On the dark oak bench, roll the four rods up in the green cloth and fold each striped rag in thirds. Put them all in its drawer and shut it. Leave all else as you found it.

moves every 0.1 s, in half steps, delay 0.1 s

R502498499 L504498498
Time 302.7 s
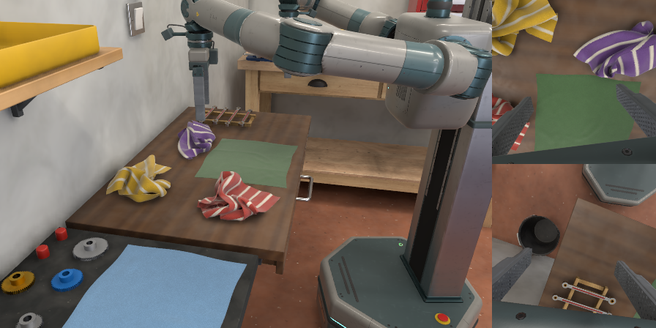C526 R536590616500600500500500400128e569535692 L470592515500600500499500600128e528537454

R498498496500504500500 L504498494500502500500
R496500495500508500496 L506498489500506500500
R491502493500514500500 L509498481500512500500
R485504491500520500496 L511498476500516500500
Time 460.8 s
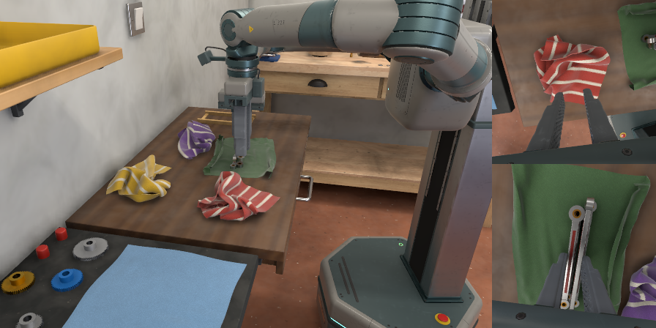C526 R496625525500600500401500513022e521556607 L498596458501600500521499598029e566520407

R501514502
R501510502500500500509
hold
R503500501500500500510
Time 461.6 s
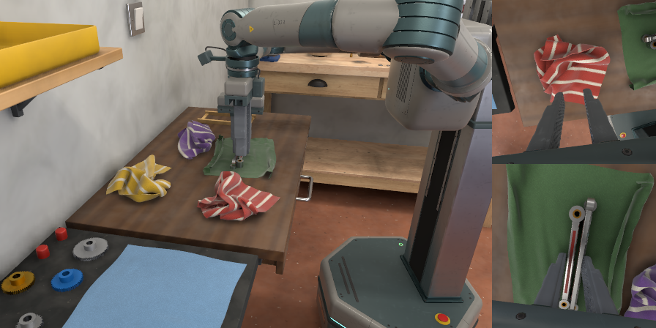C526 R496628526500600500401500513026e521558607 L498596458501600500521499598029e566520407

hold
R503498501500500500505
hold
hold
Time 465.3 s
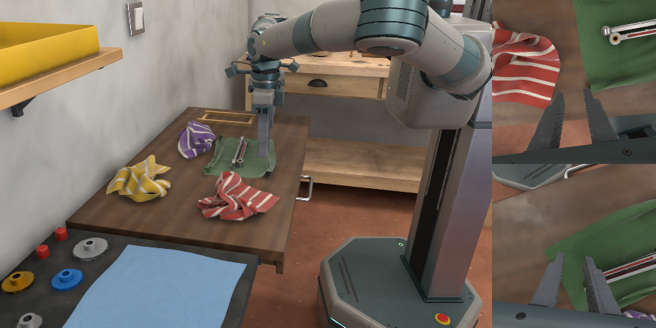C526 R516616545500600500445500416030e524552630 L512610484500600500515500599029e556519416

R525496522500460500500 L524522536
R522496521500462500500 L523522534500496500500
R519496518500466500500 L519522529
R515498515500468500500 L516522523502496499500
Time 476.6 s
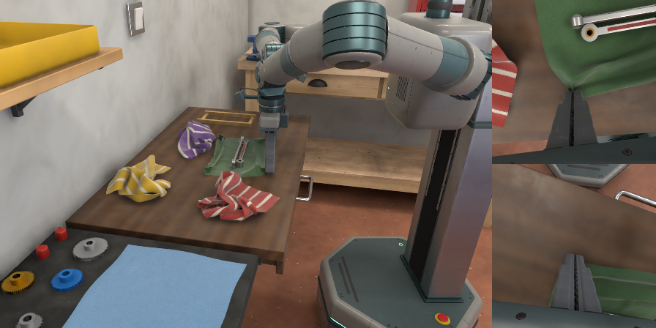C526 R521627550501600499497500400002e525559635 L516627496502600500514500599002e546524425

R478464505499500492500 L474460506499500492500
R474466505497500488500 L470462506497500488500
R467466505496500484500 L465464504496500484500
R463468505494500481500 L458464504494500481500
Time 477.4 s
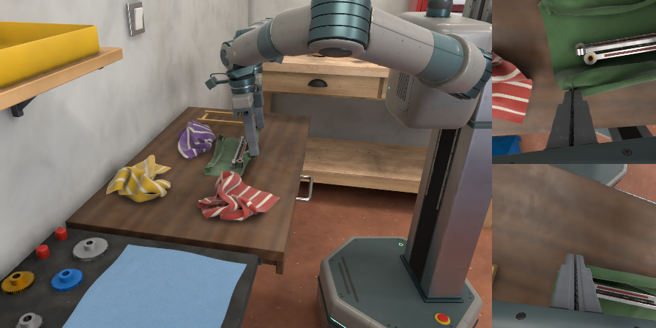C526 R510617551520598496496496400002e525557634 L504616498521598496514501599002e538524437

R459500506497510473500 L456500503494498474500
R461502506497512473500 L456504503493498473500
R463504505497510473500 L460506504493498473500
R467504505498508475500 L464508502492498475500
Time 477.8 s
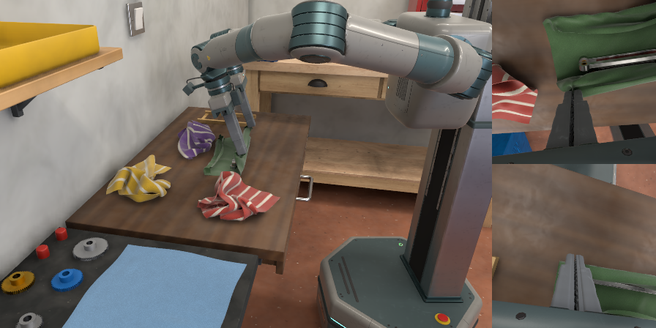C526 R504617552534594493491496400002e524559630 L497616498534594493514502599002e533529445

R473508503498506475500 L470510502493500477500e463548583
R478512505496504476500e491508454 L475514502493500477500e468550585
R480518504497500477500e492500449 L479520502494500476500
R481520506495500478500 L482524503494500476500
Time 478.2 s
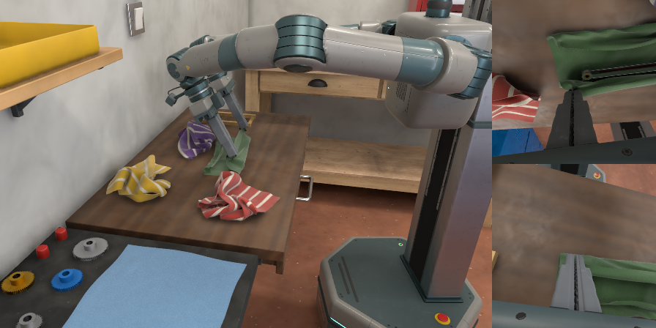C526 R498619553549586489487496401002e522562622 L490618498549586490513504599002e526539461

R482524503496500480500 L484528503493500479500
R484524504497500482500 L487528501494502481500
R491524504497500484500 L491524499496502484500
R494518502497500488500e498516455 L494520500497500488500
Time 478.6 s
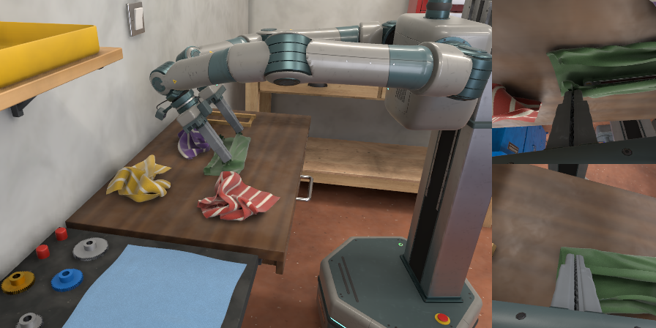C526 R494623553559579487486495401002e521565614 L487623499560579488514505599002e522550474

R496510502e499506466 L498512501497500493500
Re499502477
hold
hold
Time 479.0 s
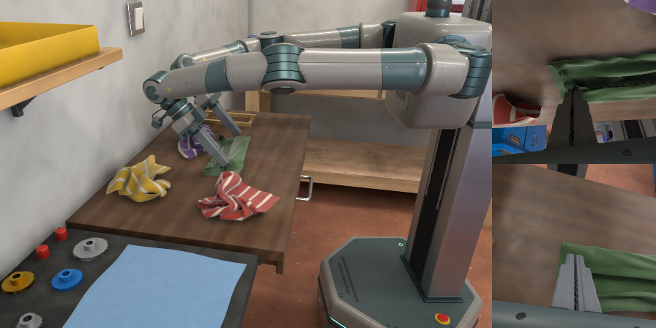C526 R493625553563577486486494401002e521566611 L486625499563576487514505599002e522554479

L504498498
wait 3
L506498498
hold
L506498498
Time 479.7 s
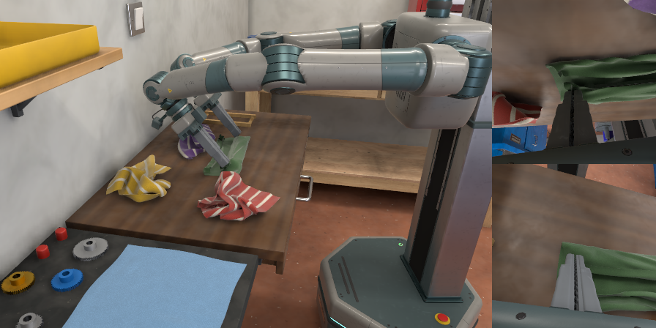C526 R493625553563577487486494401002e521566611 L486625499563576487514505599002e522553479

hold
hold
R503504503 L504504498
R503510503 L502508499
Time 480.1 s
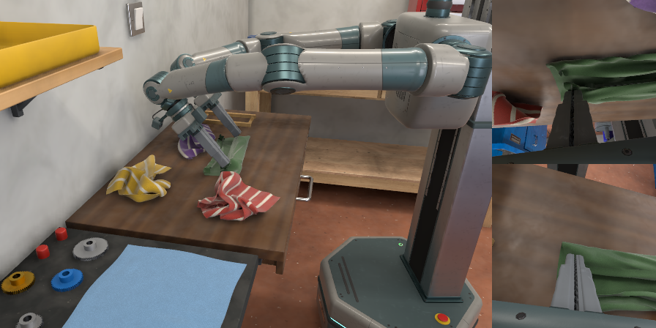C526 R493625553562577486486494401002e521566611 L486625499563576487514505599002e522553478

R503514501 L500512500
R501514502502500499510 L500512500500500500510
R502508504502500499508 L499508498500500500507
R502504506500500500506 L500504496501500502511
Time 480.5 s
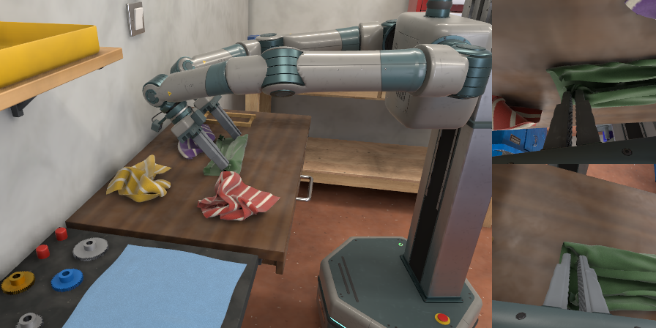C526 R493628554563577487486495401009e521567610 L485627498564576487514505599009e522556480

R501500508 L500500494
R500498511500500500509 L499498492500500500515
R500498511500500500500 L497498493
R498496510 L498498494498500501500
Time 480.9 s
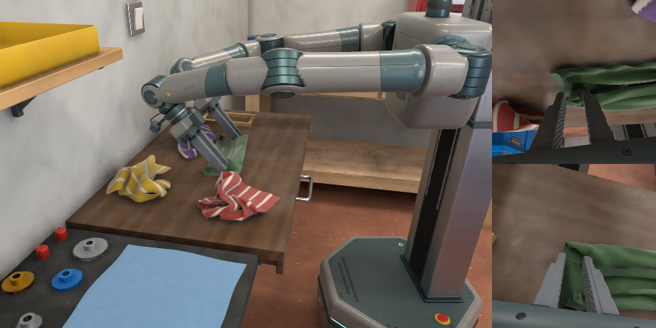C526 R493628555563577487486495401026e521567611 L484628497563576487514505599026e522557481

R495492509501500502500 L495492498500500504500
R492484506500500506500 L491486499500500506500
R487476505502500510500 L487476501502500510500
R483468505502500514500 L486472504504500514500
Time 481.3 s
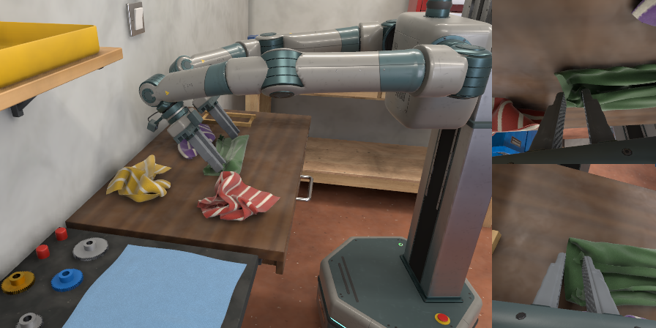C526 R491626556561578487486495401026e521565612 L482626497561578487514505599026e522556481

R481468506503500518500 L484470504503500518500
R482468503505500522500 L484472503505500522500
R484476503506500526500 L486476502505500526500e507446454
R486482502506500530500e503464527 L488482503506500530500e512440441
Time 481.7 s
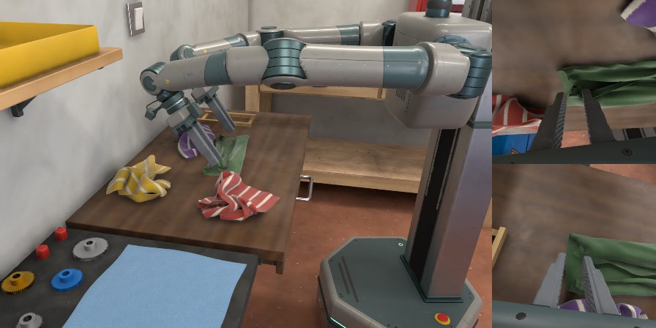C526 R488621557552585489487496401026e521560616 L479622498552585489513505599026e522547474

R487486499506500534500e503462533 L491486504508500534500e518438429
R487488495508500540500 L491488504510500539500e523440416
R486490493510500544500 L492490506512500545500e528440412
R485492491509500546500 L492490506511500547500
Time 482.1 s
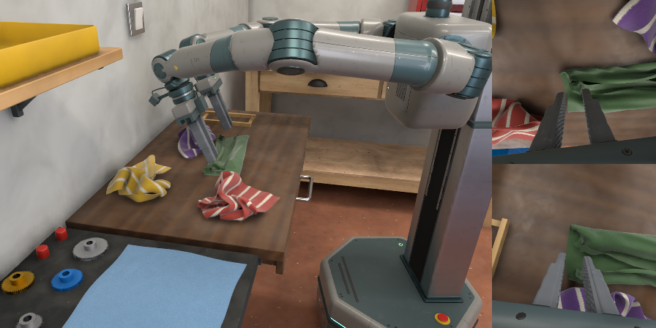C526 R485620556532595494488498401026e522553622 L477620498533594492513503599026e526536460

R487492490508500544500 L494490507510500546500
R490492491507500543500 L496492506512500543500
R491494493507500536500 L496492506510500535500
R493494494505500528500 L498494505508500529500
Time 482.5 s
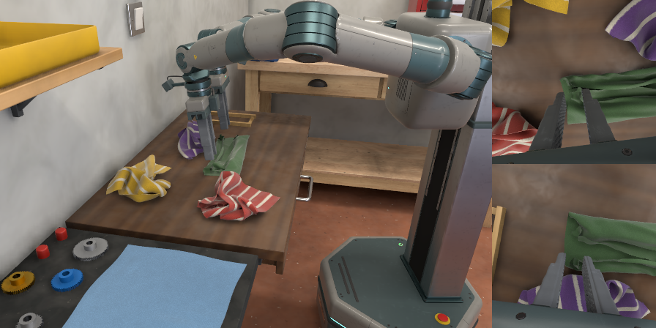C526 R483619555508600499488500401026e523547627 L476619499508600498512501599026e533528447

R497496497503500518500 L500496504505500517500
L501496502
R500498500
hold
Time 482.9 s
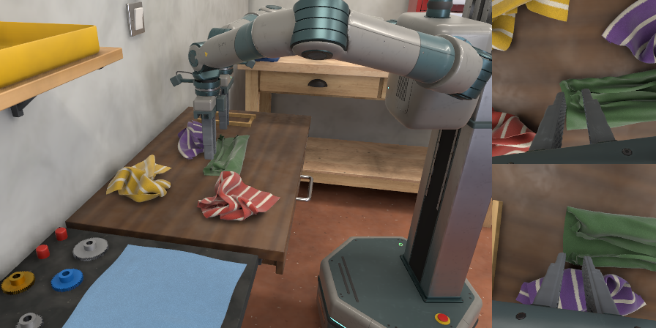C526 R482619554500600500488500401026e524546628 L475619499501600500512500599026e535526444

hold
hold
R502502499 L500502500
R499506498500500500495 L497506499
R497512497 L494512496
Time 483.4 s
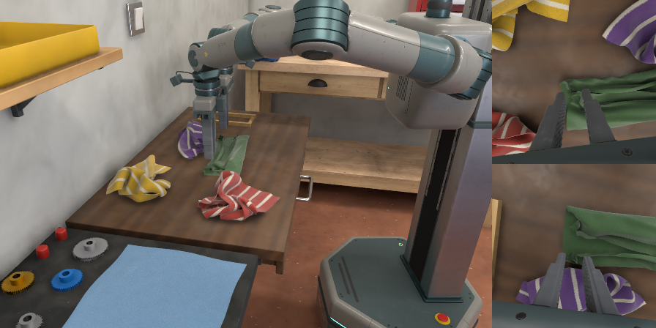C526 R482619554500600500488500401021e524546628 L475619499501600500512500599026e534527444

R493514494 L491516495501502502494
R495518493 L491520495
R495520493500500500496 L491522495
R496522495 L491522495500502500500
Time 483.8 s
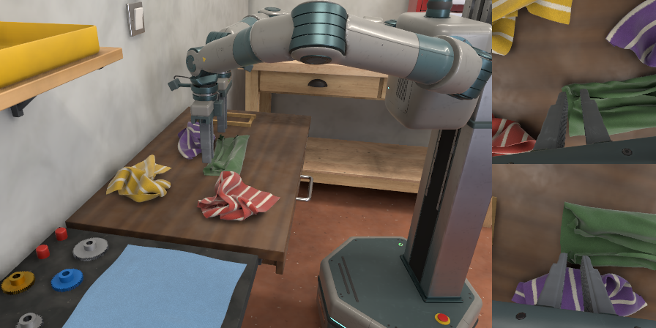C526 R480622553500600500488500401017e523548626 L473623498500600500513500599020e534529443

R496522495 L494524496e490516513
R498524496 L497524499e490514513
R501526497 L500526500
R503524501 L501524502
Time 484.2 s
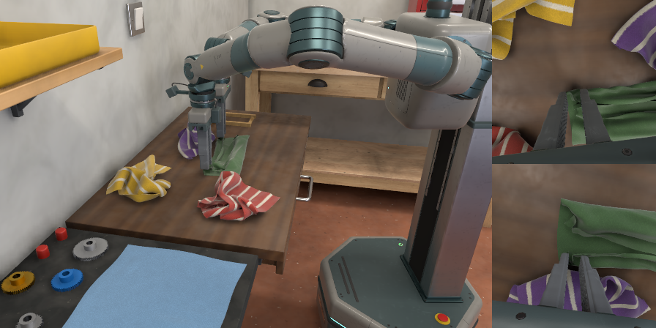C526 R480626552501600500488500401017e523550625 L472626498501600500514499599020e533531444

R503520501 L503520501
R503512501 L503512501
R503506501 L503506501
hold
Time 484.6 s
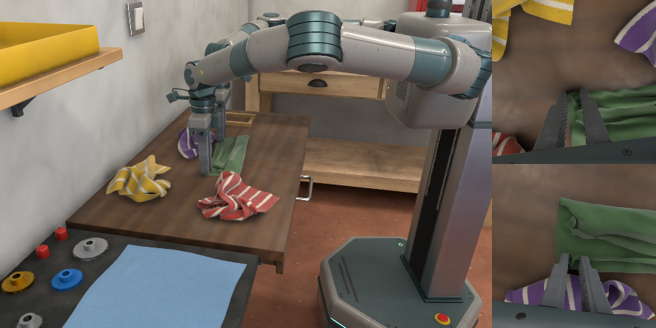C526 R480629552500600500488500401017e523552625 L472630498500600500514500599020e532532445

hold
R501500502500500500496 L502502499500500500495
hold
R503498501500500500497
